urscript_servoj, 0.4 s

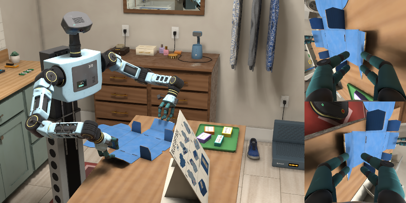R joints 33 45 -24 84 91 -92 -75, 497 -238 935, -2 65 -76, -2 76 65, 26, tips 19 -22 131, 19 21 131, -19 21 131, -19 -22 131. L joints 29 52 -26 92 96 -84 -70, 482 235 936, 3 -65 -76, -3 76 -65, 24, tips 19 20 131, 19 -21 131, -19 -21 131, -19 20 131. Torso joints 720. Base. Camera 1653 -1515 1842, -54 76 -36, 82 58 -1
servoj([0.5794, 0.7915, -0.4184, 1.4601, 1.5952, -1.6017, -1.3093]) # right
rq_move(195) # right
set_thumb([0.019, -0.022, 0.131]) # right
set_index([0.019, 0.021, 0.131]) # right
set_middle([-0.019, 0.021, 0.131]) # right
set_ring([-0.019, -0.022, 0.131]) # right
servoj([0.5136, 0.9140, -0.4582, 1.6007, 1.6709, -1.4669, -1.2156]) # left
rq_move(200) # left
set_thumb([0.019, 0.020, 0.131]) # left
set_index([0.019, -0.021, 0.131]) # left
set_middle([-0.019, -0.021, 0.131]) # left
set_ring([-0.019, 0.020, 0.131]) # left
set_torso([0.720])
set_base([0.000, 0.000, 0.0000])

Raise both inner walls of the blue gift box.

servoj([0.5853, 0.7452, -0.4341, 1.5270, 1.5918, -1.5784, -1.2198]) # right
rq_move(211) # right
set_thumb([0.019, -0.015, 0.130]) # right
set_ring([-0.019, -0.016, 0.131]) # right
servoj([0.5408, 0.8588, -0.4821, 1.6503, 1.6538, -1.4506, -1.1254]) # left
rq_move(208) # left
set_thumb([0.019, 0.016, 0.130]) # left
set_index([0.019, -0.020, 0.131]) # left
set_middle([-0.019, -0.020, 0.131]) # left
set_ring([-0.019, 0.017, 0.130]) # left
set_torso([0.719])
set_base([0.000, 0.000, 0.0003])
